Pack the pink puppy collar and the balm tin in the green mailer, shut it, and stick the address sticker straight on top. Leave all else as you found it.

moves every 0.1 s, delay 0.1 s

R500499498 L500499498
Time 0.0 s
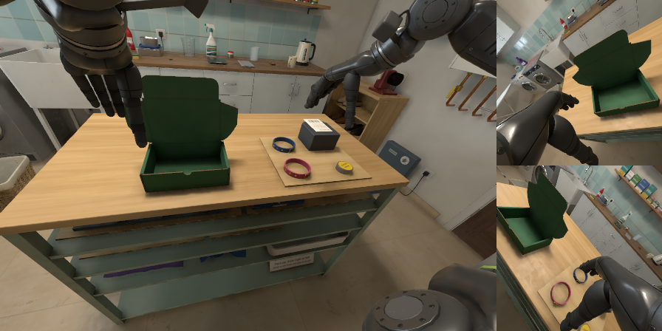C538 R551541360500600500444500583096t515488623i521606624m504606625r487607622l472604602e613517285 L454540324500600500556500417096t515512623i521394624m504394625r487393622l472396602e414513249 E465530

B500500496
B501502484
R500498499 B503503469
B504505455
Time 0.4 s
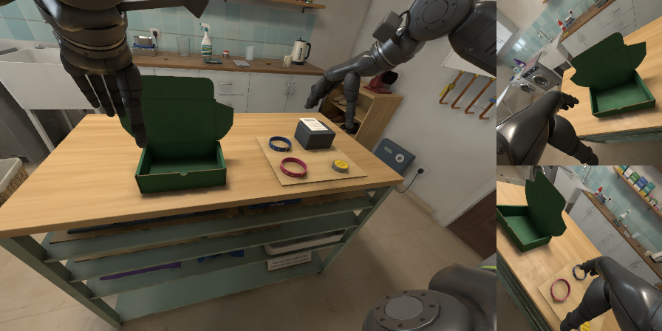C538 R551541360500600500444500583096t515488623i521606624m504606625r487607622l472604602e612517286 L454540324500600500556500417096t515512623i521394624m504394625r487393622l472396602e414513247 E465530

L499499499 B505506444
B506507435
B507507431
B507507430
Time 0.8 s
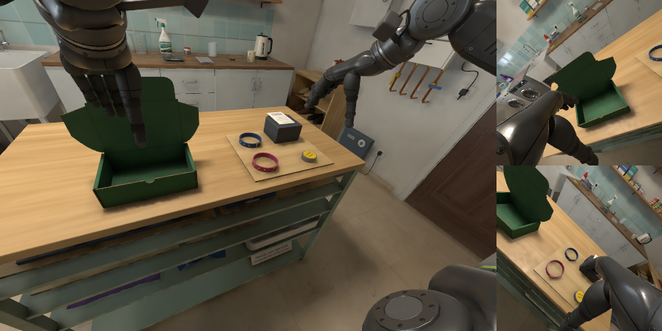C538 R551541360500600500444500583096t515488623i521606624m504606625r487607622l472604602e611517288 L454540324500600500556500417096t515512623i521394624m504394625r487393622l472396602e414513246 E465530

B506506431
B505506438
B505505447
B504504458
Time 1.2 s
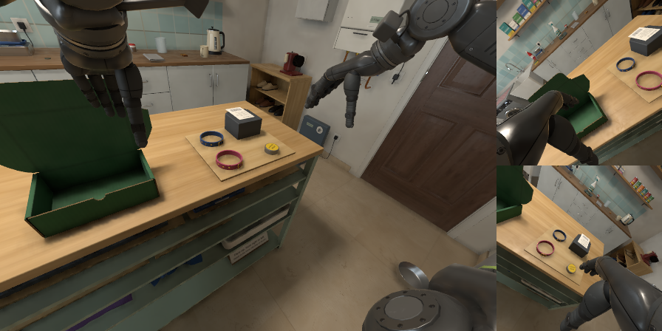C538 R551541360500600500444500583096t515488623i521606624m504606625r487607622l472604602e613518285 L454540324500600500556500417096t515512623i521394624m504394625r487393622l472396602e414513249 E465530

B502503473
B501502488
hold
hold
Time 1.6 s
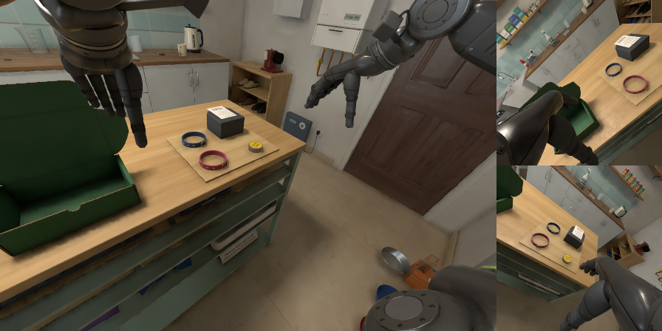C538 R551541360500600500444500583096t515488623i521606624m504606625r487607622l472604602e613517285 L454540324500600500556500417096t515512623i521394624m504394625r487393622l472396602e414513249 E465530

hold
hold
hold
E507497
E530487
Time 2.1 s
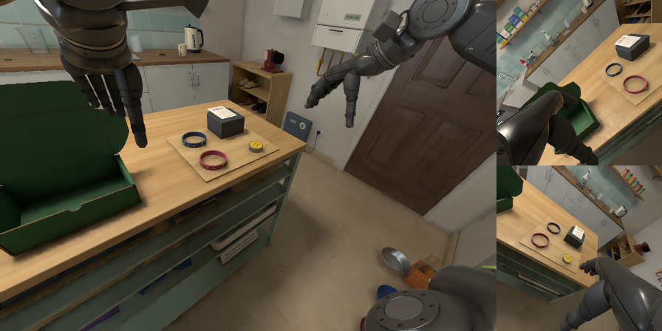C538 R552541360500600500444500583096t515488623i521606624m504606625r487607622l472604602e613517284 L455541325500600500556500417096t515512623i521394624m504394625r487393622l472396602e414513249 E466530

E561473
E588460
E600455
E591459
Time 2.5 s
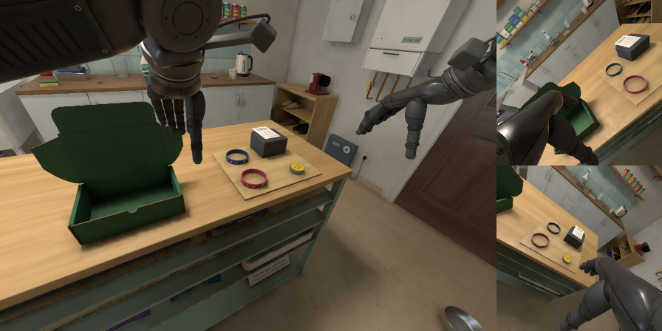C531 R590543336500600500472500596096t515488623i521606624m504606625r487607622l472604602e625520245 L487543332500600500528500404096t515512623i521394624m504394625r487393622l472396602e425515273 E484521

E562473
hold
hold
hold
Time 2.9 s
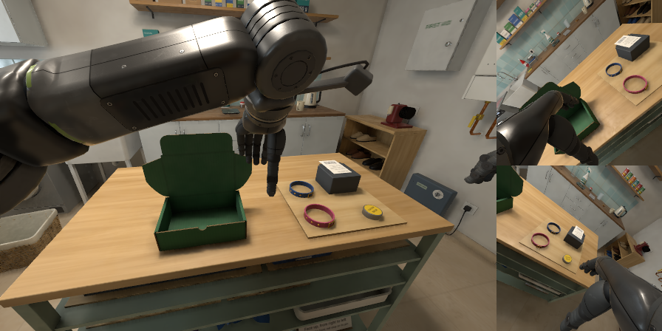C526 R610545314500600500493500600096t515488623i521606624m504606625r487607622l472604602e625521217 L509545332500600500507500400096t515512623i521394624m504394625r487393622l472396602e436517287 E496516

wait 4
R500499499
R503502499500501501500
R507506500500503503500e506512501
R512511501500504504500e510519502
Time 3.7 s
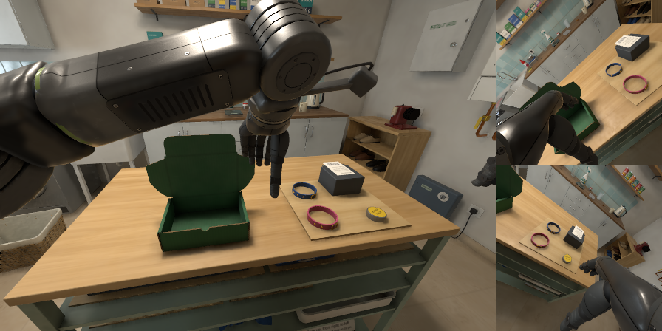C526 R612546314498600500495500600096t515488623i521606624m504606625r487607622l472604602e627524217 L509544332500600500507500400096t515512623i521394624m504394625r487393622l472396602e436517287 E496516

R515516502500505505500e512525503
R515521504500506507500e513530506
R514527507499507508500e513535510
R511532512498507508500e512538515
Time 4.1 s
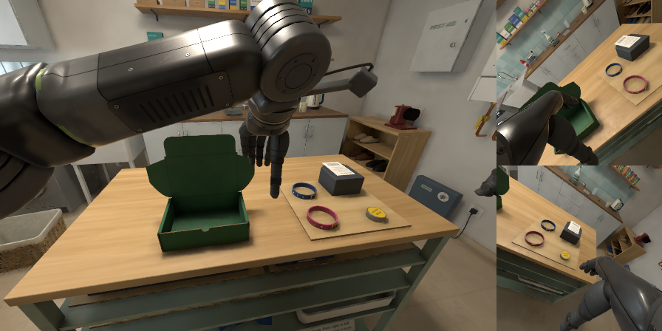C526 R618555316489599500503500600096t515488623i521606624m504606625r487607622l472604602e632537220 L509545332500600500507500400096t515512623i521394624m504394625r487393622l472396602e436517288 E496516

R506536516497506508500e510540521
R499538521497505507500e508543526
R490538526496504507500e505542533
R481536532496503506500e499539540
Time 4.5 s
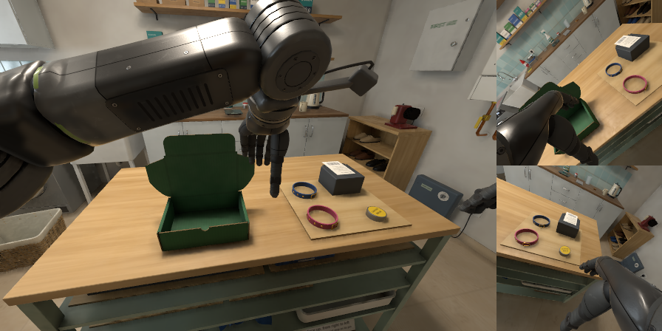C526 R618573326475597497512507599096t515488623i521606624m504606625r487607622l472604602e635555231 L509545332500600500507500400096t515512623i521394624m504394625r487393622l472396602e436517287 E496516

R472534535496501503500e495535544
R462528538496500501500e489529550
R455518539497499499500e484521552
R449513539498498497500e480515552
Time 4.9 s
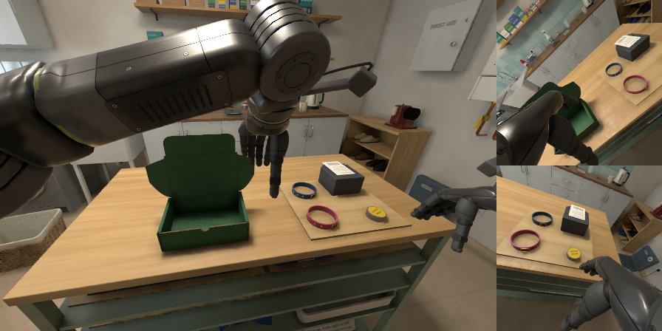C526 R603586342472596490512513598096t515488623i521606624m504606625r487607622l472604602e631568252 L509545332500600500507500400096t515512623i521394624m504394625r487393622l472396602e435517287 E496516

R448506536500498495500e477507550
R446498533501498493500e474501547
R446492530503498492500e472495545
R449488526504498491500e471491540
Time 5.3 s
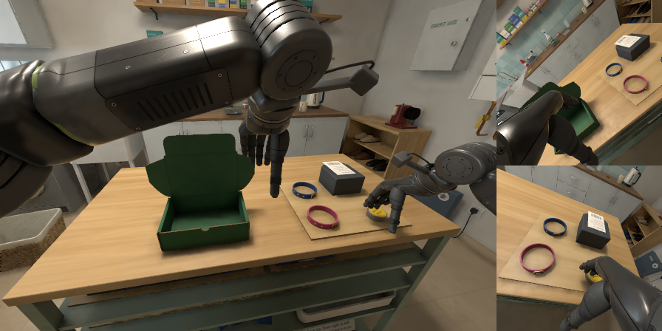C526 R583587356480597490510513599096t515488623i521606624m504606625r487607622l472604602e620568273 L509544332500600500507500400096t515512623i521394624m504394625r487393622l472396602e436517287 E496516

R454485521504498491500e472489534
R459483517505499491500e474486529
R465485513505499492500e478489522
R472486509505499494500e482489517
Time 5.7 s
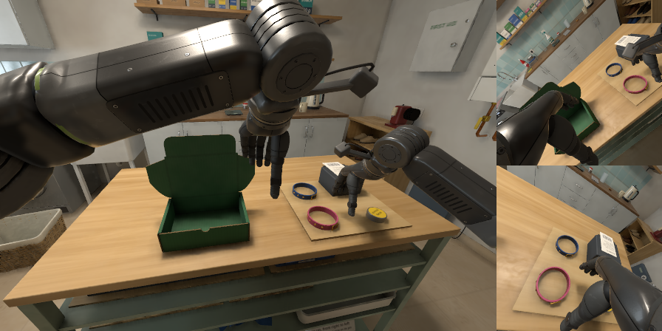C526 R565581365494600495509505599096t515488623i521606624m504606625r487607622l472604602e609563286 L509545332500600500507500400096t515512623i521394624m504394625r487393622l472396602e436517287 E496516

R480488506504500495500e487491511
R487492503
R494495501501500499500
R498498499
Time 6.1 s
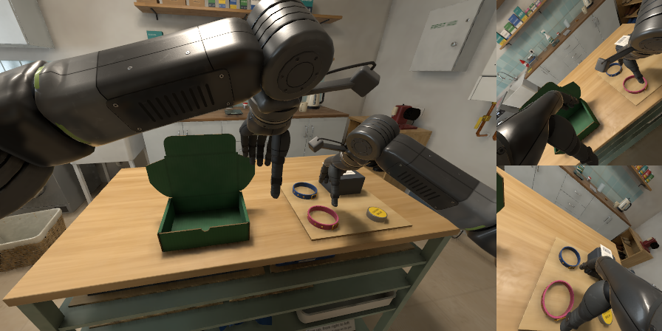C526 R558577368500600500509500600096t515488623i521606624m504606625r487607622l472604602e605560290 L509544332500600500507500400096t515512623i521394624m504394625r487393622l472396602e436517287 E496516

hold
hold
R499499499
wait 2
R499498498
R498497498
hold
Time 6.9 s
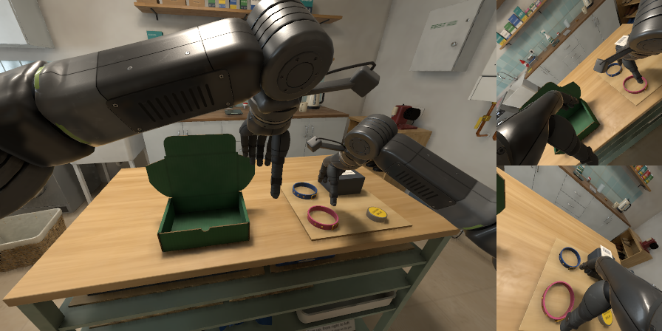C526 R558577368500600500509500600096t515488623i521606624m504606625r487607622l472604602e604560290 L509545332500600500507500400096t515512623i521394624m504394625r487393622l472396602e436517287 E496516

hold
R499501499 L497499498m500501500r500501500
R500509499 L485500496501499498500t500494501i500506501m500506500r500506500l500504502
R500518498 L471501494501499495500t500489501i500511501m500512500r500512500l500509504
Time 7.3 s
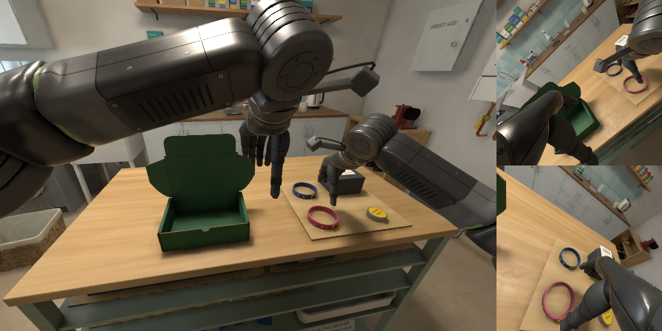C526 R558578368500600500509500600096t515488623i521606624m504606625r487607622l472604602e605561289 L508545331500600500507500400096t515512623i521395624m504395625r488394622l472396602e433517287 E496516

R498526498 L458502492501499493500t500488501i500512501m500512500r500512500l500507504
R498530499500499499500 L449502490501498491500t500488500i500512500m500512500r500512500l500504502
R500525499 L446502489501497491500t500488500i500511500m500512500r500512500l501506503e441514484
R500516499 L447503489501498491500t500488500i500510500m500512500r500512500l501511503
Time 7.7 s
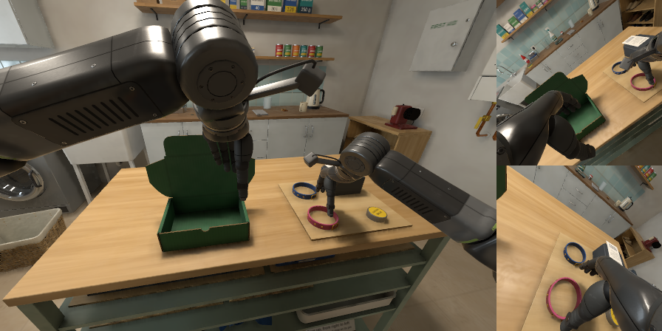C526 R558590368500600500508500600096t515488623i521606624m504606625r487607622l472604602e607567288 L490546328512599502510501400070t515496624i521411626m504410625r488410622l472404607e410523282 E496516

R500507499 L448502489501498492500t500488500i500511500m500512500r500512500l500515502
L447503490501498492500t500489500i500512500m500512500r500512500l500514501
L446503490501498491500t500491500i500512500m500512500r500512500l500511500
L446503490501498491500t500491500i500512500m500511500r500511500l500511500
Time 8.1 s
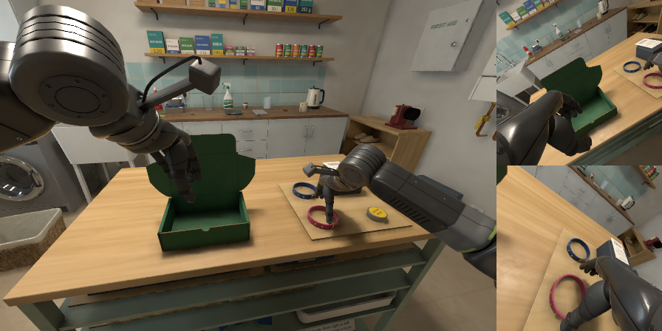C526 R558593368500600500508500600096t515488623i521606624m504606625r487607622l472604602e607568287 L465548324526596505513502401037t515480625i521428626m504428625r488428622l473424610e387533271 E496516

L447503489501498491500t500491500i500506500m500505500r500505500l500509500e458524458
L448503490501498491500t500499499i500503499r500503500l500504500
L448503498502498491500t501489497i500508498m500505499l500503500
L452504508502498490500t500497500i500501500m500502500
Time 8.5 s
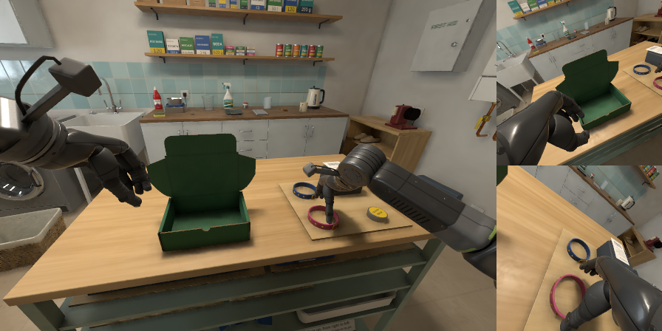C526 R558593368500600500508500600096t515488623i521606624m504606625r487607622l472604602e607568288 L442549321539591509517502401022t515472623i521437625m504435625r488434622l472432610e371544253 E496516

L465505525501497489500t500491498i500504499m500502499
L479504541501497490500t499504501i500497501m500499500
L488504550502497491500t499503501
L492504551502497491500e509502520
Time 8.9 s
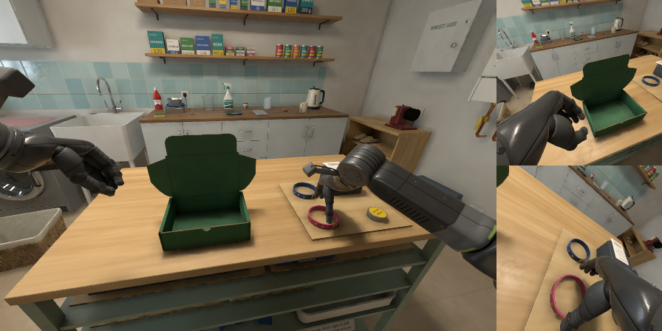C526 R558593368501600500508500600096t515488623i521606624m504606625r487607622l472604602e607568288 L432551334552585511520501402017t515469623i521437625m504436625r488435622l472433610e369550252 E496516

L493503551502498491500
L493502550503498491500
L494504549502497491500
L495503548502497492500
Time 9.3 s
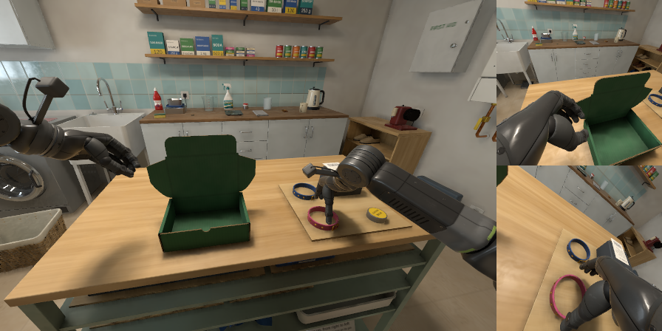C526 R558593368500600500508500600096t515488623i521606624m504606625r487607622l472604602e607568288 L428553357562577515523500403020t515471624i521436626m504436625r488435622l472433610e375552263 E496516

L496502538502498494500
L498500526502498496500
L500499513501498497500
hold
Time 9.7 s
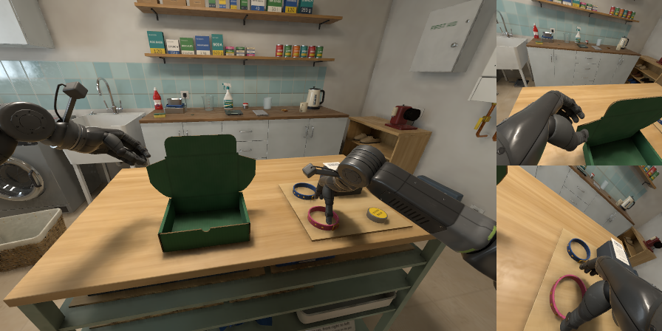C526 R558593368500600500508500600096t515488623i521606624m504606625r487607622l472604602e607568287 L427554372568571518526500403020t515471624i521436626m504436625r488435622l472433610e380554270 E496516

hold
hold
hold
hold
L501498498
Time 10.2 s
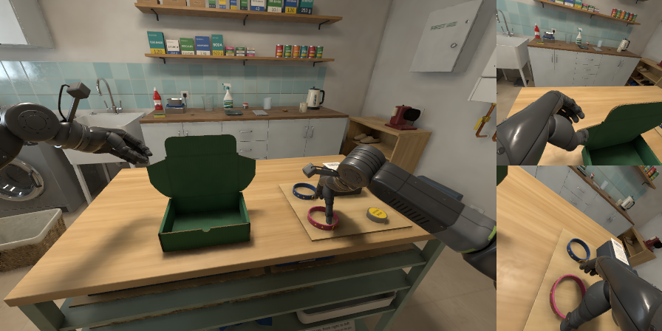C526 R558593368500600500508500600096t515488623i521606624m504606625r487607622l472604602e607568287 L427554372568570519526500404020t515471624i521436626m504436625r488435622l472433610e380554270 E496516

R501499499 L501497498
hold
hold
hold
R501506499
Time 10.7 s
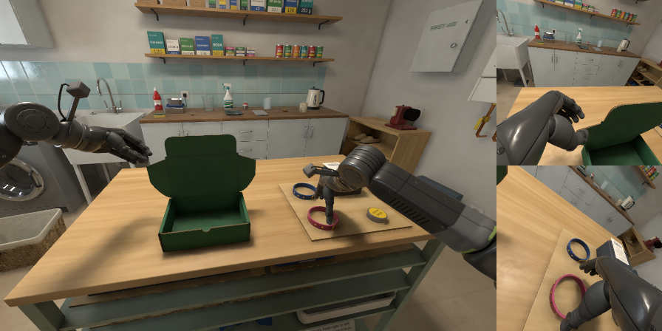C526 R558593368500600500508500600096t515488623i521606624m504606625r487607622l472604602e607568287 L427554372568570519526500404020t515471624i521436626m504436625r488435622l472433610e380554270 E496516

R501513498
R501516498
R500514499
R500511499
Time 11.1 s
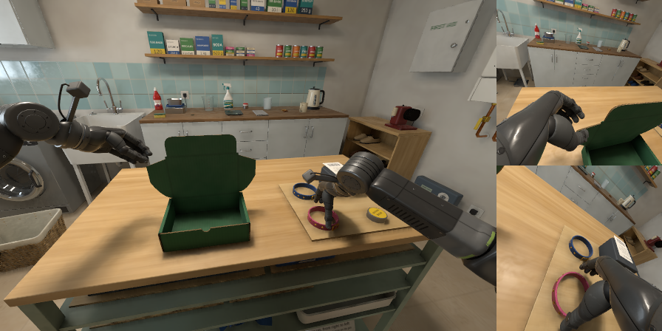C526 R558600368500600500508500600096t515488623i521606624m504606625r487607622l472604602e608571286 L427554372568570519526500404020t515471624i521436626m504436625r488435622l472433610e380554270 E496516

R500508499
hold
hold
R500499499t500502501i500498501m500497500r500497500l500498501
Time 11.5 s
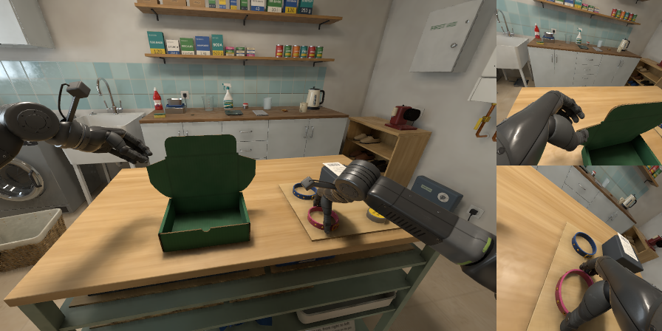C526 R558602368500600500508500600096t515488623i521606624m504606625r487607622l472604602e608572286 L427554372568570519526500404020t515471624i521436626m504436625r488435622l472433610e380554270 E496516

Rt500508501i500492501m500492500r500492500l500494503
R500500499t500511501i500489501m500488500r500488500l500492504
Rt500507500i500495500m500495500r500495500
Rt500502500i500499500r500495500l501496502
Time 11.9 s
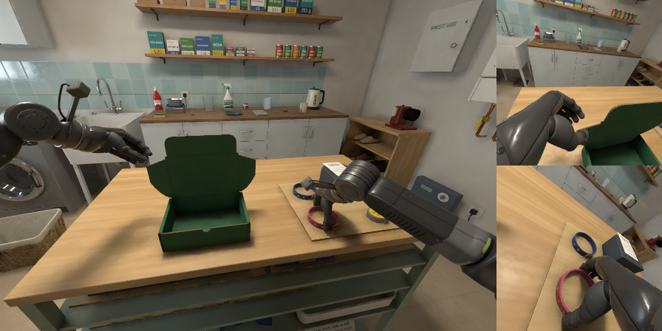C526 R558602368500600500508500600087t515495624i521597625m504598625r488596622l472597606e608572286 L427554372568570519526500404020t515471624i521436626m504436625r488435622l472433610e380554270 E496516

Rt500514502i500494501m500497500
Rt500526502i500486502m500493500l500498501
Rt501536500i499481502m500490500
Ri499480502m500489500r500495500
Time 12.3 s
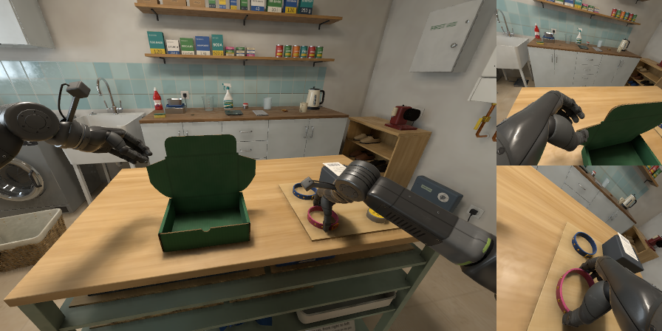C526 R558602368500600500508500600085t515498625i521598625m504599625r487594622l472594607e608572286 L427554372568570519526500404020t515471624i521436626m504436625r488435622l472433610e380554270 E496516

Rt501534498i499478501m500487500l500499500
hold
Rr501495500
hold
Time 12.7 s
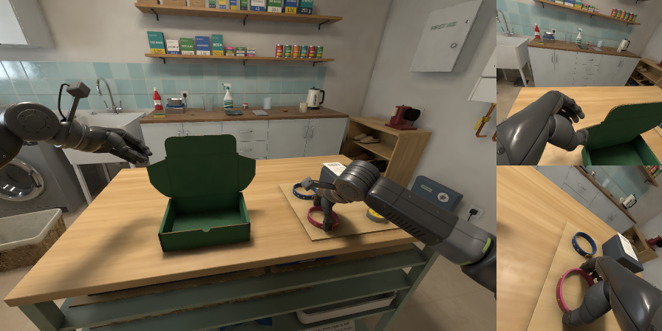C526 R558602368500600500508500600084t516498624i521597625m503598625r487593621l472593607e608572286 L427554372568570519526500404020t515471624i521436626m504436625r488435622l472433610e380554270 E496516

R501496499t500534499i499480501m501489500
R501484499e500491502
R500470499501499500500t500532499i499481501 Le500497500
R497456499501498500500
R492450498500497500500
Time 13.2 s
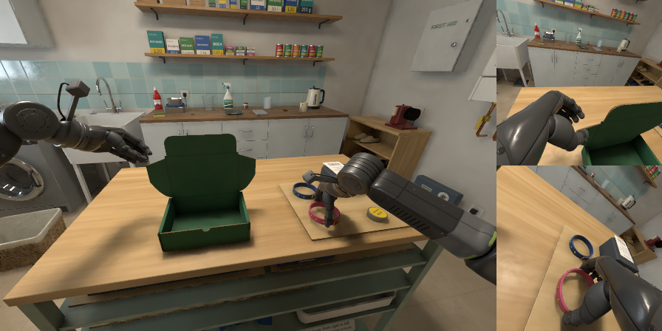C526 R558591368500600501507499600084t516498624i521597625m504598625r488592621l472593607e608566287 L427553372568570519526500404020t515471624i521436626m504436625r488435622l472433610e380553269 E496516

R477459497500496500500
R461473496500495500500
R451488495500496500500t500531500i499482502
R447496494500497500500e470494519
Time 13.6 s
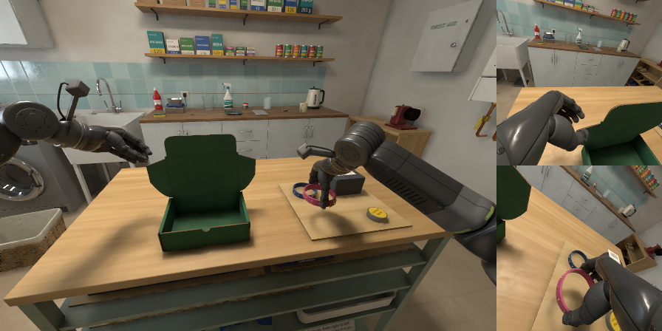C526 R546579367500600501501499600084t516498624i521597625m504598625r488592621l472593607e599561294 L427553372568570519526500404020t515471624i521436626m504436625r488435622l472433610e380553270 E496516

R446501494500497500500e468495518
R446500494500496500500t500533499i499481501e466496517
R447501493500496500500t500535499i499480501r500495500e464498516
R447501494500497500500e462498514
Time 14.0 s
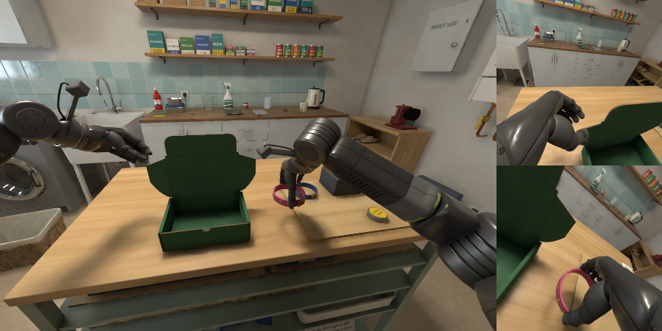C526 R520579364501600500495500600084t515498624i521597625m504598625r487592621l472593607e585559301 L427553372568570519526500404020t515471624i521436626m504436625r488435622l472433610e380553269 E496516

R446501494500497501500e461497512
R447500494501496501500
R447501494501496500500
R447501494500497500500
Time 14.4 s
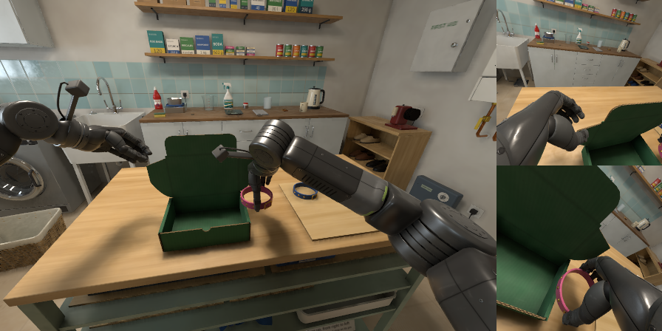C526 R499580362500600500490500600084t515498624i521597625m504598625r487592621l472593607e567558306 L427553372568570519526500404020t515471624i521436626m504436625r488435622l472433610e380553269 E496516

R447501494500497501500
R447501494500497501500
R448501494501497500500e454491497
R450500493501496500500e457482494
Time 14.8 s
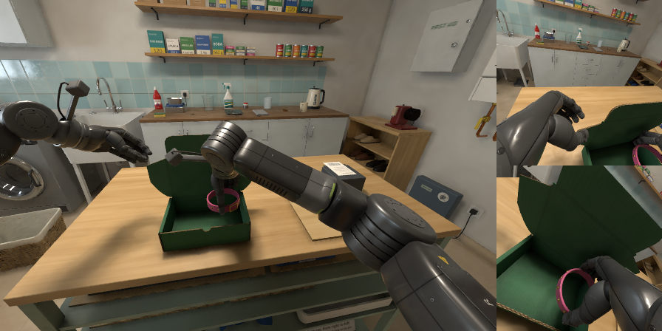C526 R472581360501600500485500599084t515498624i521597625m504598625r487592621l472593607e547555306 L427554372569570519526500404020t515471624i521436626m504436625r488435622l472433610e381553269 E496516

R460499495e465481493
R473499497501498501500e475486494
R488499498e487493497
R498498498t499535499m501488500
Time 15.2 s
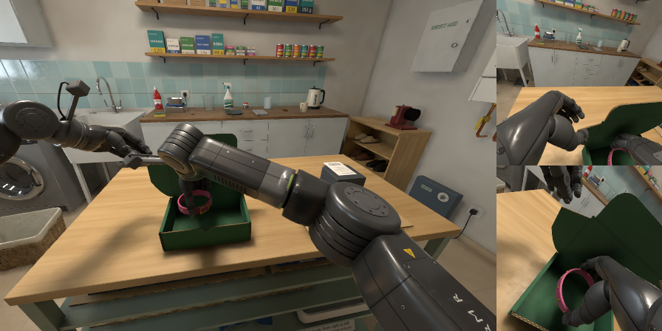C526 R459581359501600500482500598084t515498624i521597625m504598625r487592621l472593607e536549304 L428553372569570519526500404020t515471624i521436626m504436625r488435622l472433610e381552270 E496516

R502499499
hold
R501500499
R501510498e499501501
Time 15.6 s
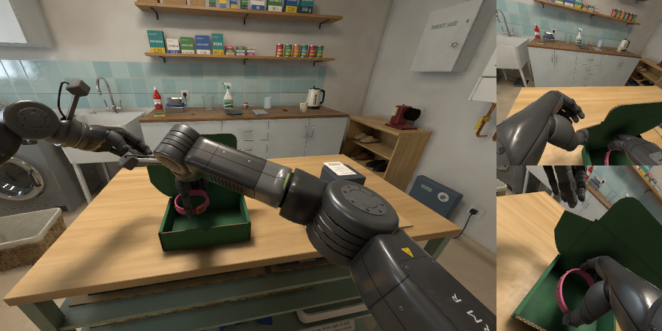C526 R459582359500600501482499598084t515498624i521597625m504598625r487592621l472593607e536549304 L428553372568570519526500404020t515471624i521436626m504436625r488435622l472433610e381552270 E496516

R502521498e501503502
R502527499e502509502
R501529499500500500500e501514502
R501529499e499516502
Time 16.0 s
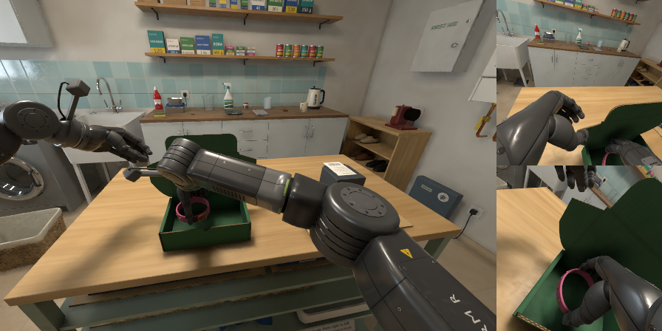C526 R459593359500600501482499598084t515498624i521597625m504598625r487592621l472593607e538552305 L427553372568570519526500404020t515471624i521436626m504436625r488435622l472433610e381552270 E496516

R501527499e500516501
R501519499e500511500
R502512498t500527500i499485501m500491500r501497500l500499501
R502505499t500509501i500495501m500497500r500499500l500500501
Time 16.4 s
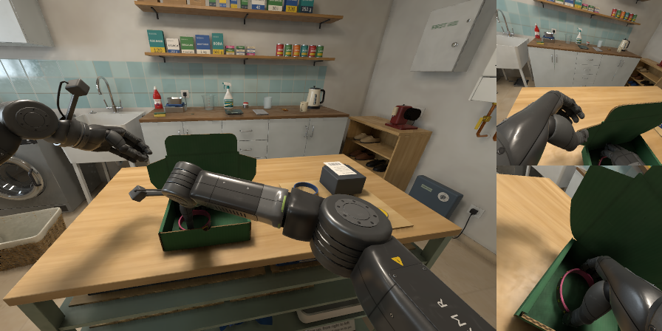C526 R459602358500600501482500598084t515498624i521597625m504598625r487592621l472593607e539557305 L428553372569570519526500404020t515471624i521436626m504436625r488435622l472433610e381552269 E496516

Rt500499500i500501500m500501500r500501500l500501500
Rt500499500i500501500m500501500r500501500
Rt500499500i500502500m500502500r500502500l500503499
Rt500499500i500502500m500502500r500503500l500503499
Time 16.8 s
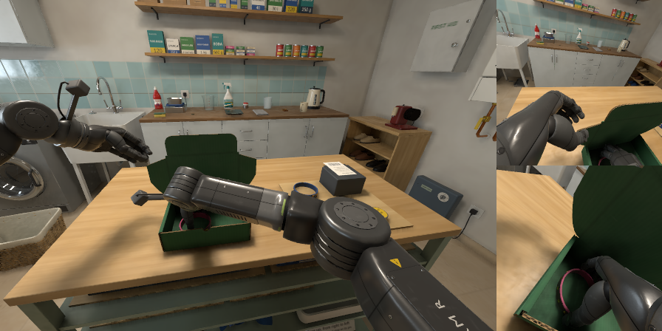C526 R459603359500600500482500598090t515495624i521599625m504600625r487594621l472594607e539558305 L427553372569570519526500404020t515471624i521436626m504436625r488435622l472433610e381552269 E496516

Rt500497500i500502500m500504500r500506500l500505498
Rt500496500i500502500m500503500r500508500l500506497
Rl500507496
Rl500505498
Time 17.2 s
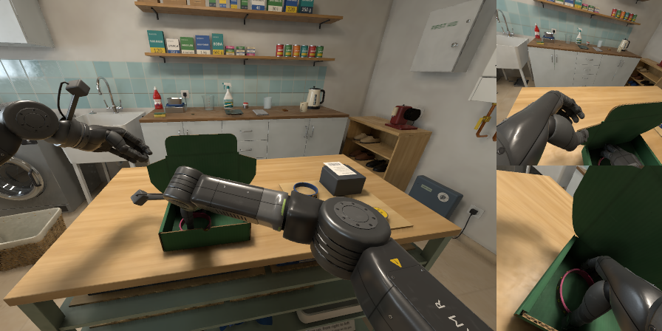C526 R459603359500600500482500598096t515490624i521602625m504603625r487602621l472599605e539558305 L428553372569570519526500404020t515471624i521436626m504436625r488435622l472433610e381552270 E496516

hold
hold
hold
hold
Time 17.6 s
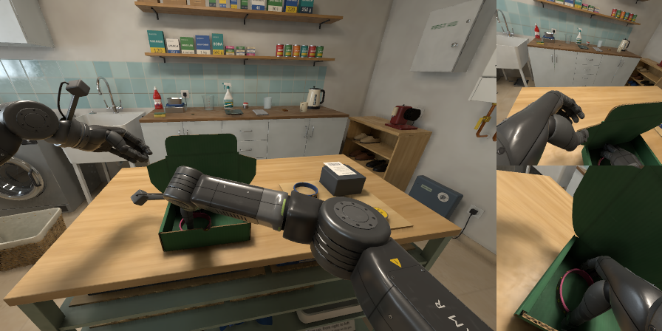C526 R459603359500600500482500598096t515491624i521602625m504603625r487603621l472603603e539558305 L428553372569570519526500404020t515471624i521436626m504436625r488435622l472433610e381552270 E496516

R502499498l500499501
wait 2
R501498499
hold
R501496499
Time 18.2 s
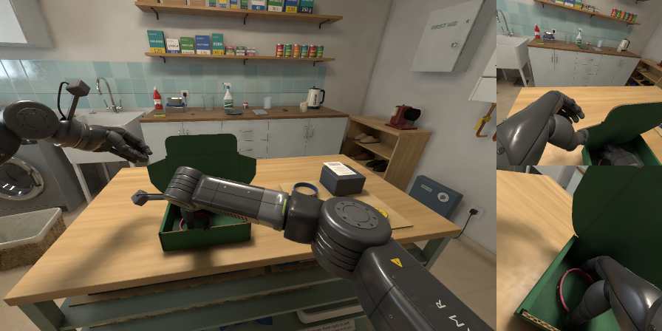C526 R460603358500600500482500598096t515491624i521602625m504603625r487603621l472602604e539558305 L428553372569570519526500404020t515471624i521436626m504436625r488435622l472433610e381552270 E496516

R501484499
R501470499l500501500
R501459499
R504454499e497471496
